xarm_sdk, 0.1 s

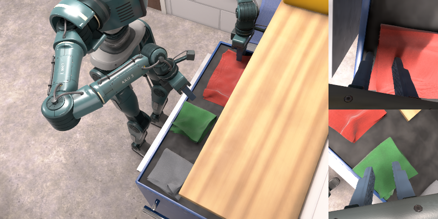R 433 -186 527, 43 14 -89, 81 -50 31, 29. L 493 135 402, 4 -8 -100, -1 -100 8, 30. Base. Camera 736 -675 1417, -34 39 -86, 86 49 -12
right.set_servo_cartesian([433.2, -185.9, 526.8, 160.9, -19.3, 64.7])
right.set_gripper_position(221)
left.set_servo_cartesian([493.2, 135.2, 402.3, 175.3, -2.3, -0.4])
left.set_gripper_position(228)
base.move(0.0, 0.0, 0.0)

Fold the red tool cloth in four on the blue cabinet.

right.set_servo_cartesian([433.2, -185.8, 526.8, 160.9, -19.3, 64.7])
left.set_servo_cartesian([493.2, 135.0, 400.4, 175.2, -2.3, -0.3])
base.move(0.0, 0.1, 0.0)
